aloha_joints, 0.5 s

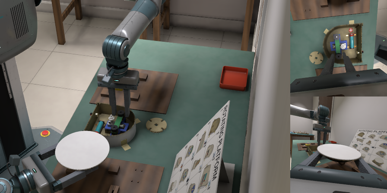R joints 56 59 -75 90 -2 43 -111, 657 -204 98, 31 95 0, 95 -31 0, 114. L joints 94 22 -97 100 -88 84 -166, 589 47 54, 0 0 -100, -89 -45 0, 34. Torso joints 615. Base. Camera 1410 -852 1093, -48 61 -63, 79 61 -2
[1.642, 0.377, -1.699, 1.737, -1.530, 1.460, -2.890, 0.27, 0.972, 1.026, -1.301, 1.572, -0.029, 0.752, -1.941, 0.89, 0.615, 0.000, 0.000, 0.000]

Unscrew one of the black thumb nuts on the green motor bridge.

[1.639, 0.382, -1.696, 1.740, -1.532, 1.454, -2.891, 0.00, 0.970, 1.025, -1.298, 1.572, -0.032, 0.752, -1.944, 0.87, 0.615, 0.000, 0.000, 0.000]
